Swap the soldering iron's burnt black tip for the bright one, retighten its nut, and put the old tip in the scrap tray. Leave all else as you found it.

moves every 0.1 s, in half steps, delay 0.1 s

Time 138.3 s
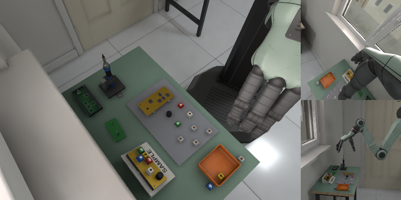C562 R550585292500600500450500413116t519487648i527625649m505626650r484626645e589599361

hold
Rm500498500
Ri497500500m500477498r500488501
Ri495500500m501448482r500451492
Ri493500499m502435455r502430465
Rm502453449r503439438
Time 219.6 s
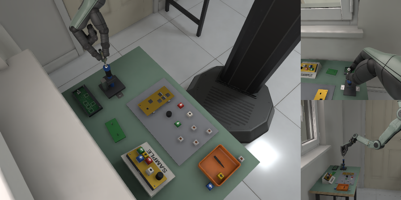C562 R461627354531583453411507455000t519544649i522566651m508554576r486552567e554589400

R503504503494500511500
R500508500495500510500
R499514499
R500522500
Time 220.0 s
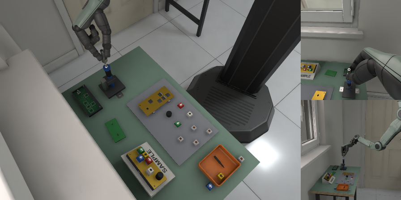C562 R461628354525583450411499454000t519544649i522567651m508554576r486552567e558592401

R500524500
R500520500
R501514499
R501508499
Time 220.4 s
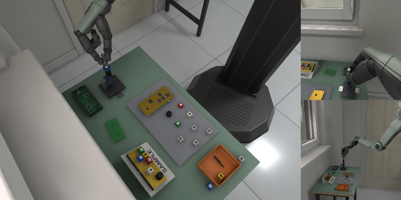C562 R461633354525583450411499454000t519544649i522567651m508554576r486552567e558592401

R500504500
hold
hold
R501502499t501507498i501493498
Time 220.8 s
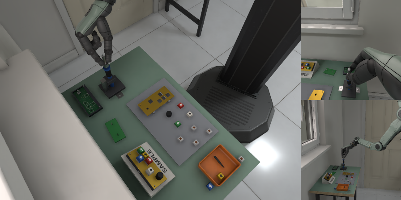C562 R461634354524583450411499454000t519544649i522567651m508554576r486552567e558592401

R503506497t500502499i500498499
R509514495t500499500i500501500
R516522494
R518522503t500499500
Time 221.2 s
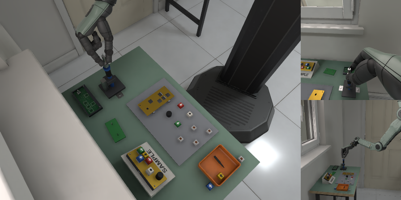C562 R462635354524583450411499455000t519544649i522568651m508554576r486552567e559593401

R520524517t500498500i500499499
R515522538t500496500i500498499
R500520548t500494500i500497497m500499503r500499503
R468506521t500492500i500493495m500497505r500499506
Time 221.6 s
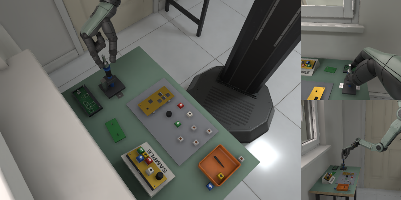C562 R464637356524583450411498455009t519541649i520583653m508554576r486552567e561595402

R442498479m500498509r500499506
R460496458t500497500i499503500m500498506r500499507
R511502453m500501507r500499506
R530502452t500501500r500498505
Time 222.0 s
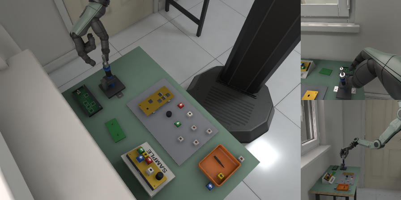C562 R456638355525583450411499454011t519534649i521577649m508551584r487550574e552588402

R519502446t506501500m500502504
R525504465t511506500
R549504507t508511499m500500502r500500501
R550504541t502504499
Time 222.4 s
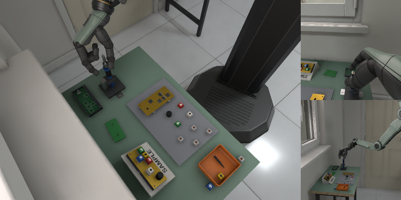C562 R462638348525583451411499454013t520533649i520578650m508553589r487548579e561595399

R520500544t499501500
R492496542t498499500
R483498550
R470502545t499499500i500490498
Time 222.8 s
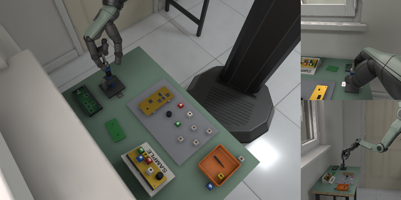C562 R466638354524583450411498454015t521535648i520586651m508552590r487549580e562595401

R451502511i501487498
R439496474i501495499
R477496453i500500501
R523500450i500502500
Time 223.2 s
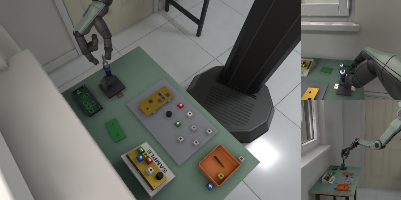C562 R456638358525583450411499454010t520535648i521576650m508552590r487549580e552588403

R529502451
R517502447t508501501i500501500
R533502474t512507500
R556504518t508510499
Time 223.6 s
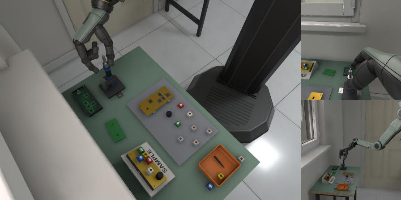C562 R460637348525583450411499454016t518530649i521578650m508552590r487549580e558593398

R543504545t502503500
R512500543t499500500
R487496543t497499500
R481500551
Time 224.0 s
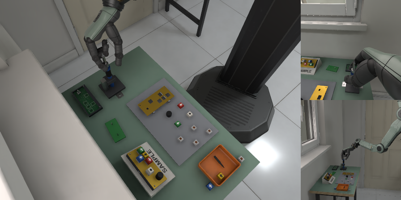C562 R466638354524583450411498454015t521535649i521585652m508552590r487549580e562595402

R465502536i500489498
R445500498i500488497
R445496465500500500500i500497499
R493498453i500501500
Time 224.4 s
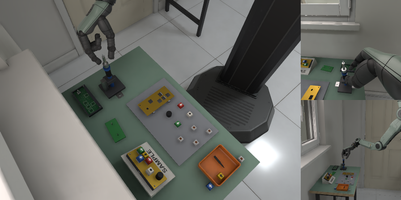C562 R458638359525583450411499454011t520535649i521577650m508552590r487549580e555590403

R531502451
R526502448
R520504450t510500501
R541504485t514508500
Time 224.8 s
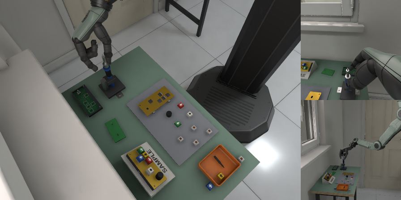C562 R459638350525583450411499454021t512525649i521577650m508552590r487549580e556591399

R558504526t508509499
R533502546t501503500
R500500543t498500500
R484498546t497499500
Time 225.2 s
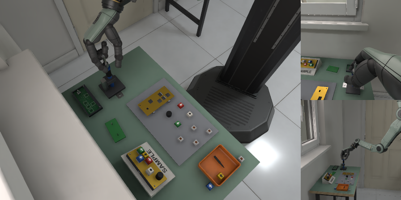C562 R467639352524583450411499454011t523536649i521578650m508552590r487549580e564596401

R478500551t498499500i499494499
R460502527i500488498
R440498486i500491499
R457496461i500498500
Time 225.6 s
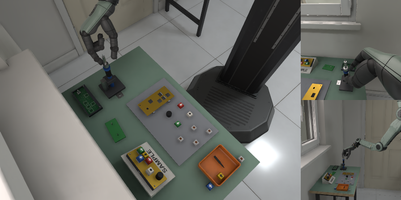C562 R459639359525583449411499454011t520534649i521577650m508552590r487549580e553589403

R509500450i500501500
R533502450i500502500
R522502446
R527508458t512500501
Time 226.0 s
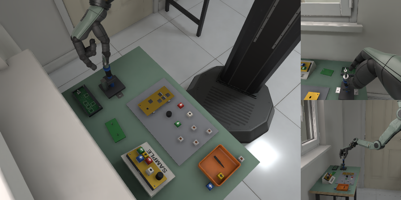C562 R458637352524583450411499454015t507531648i521577650m508552590r487549580e555590399

R551506495t516509500
R555504532t507507499
R521500545t500502500
R493498543t497500500
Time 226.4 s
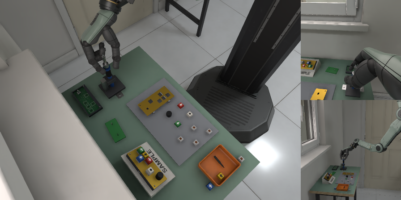C562 R466639351525583451411499454012t523535648i521577650m508553590r487549580e563596400

R483500550
R471502549
R452500515i500487498
R438496475i500494499
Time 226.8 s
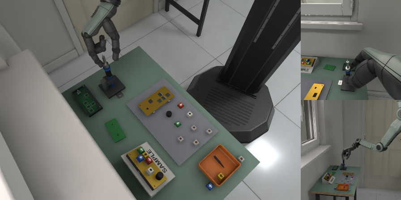C562 R463639359525583450411499454013t520535648i521581651m508552590r487549580e560594404

R472498456i500499500
R521502452i500501500
R531502451i500502500
R518504444
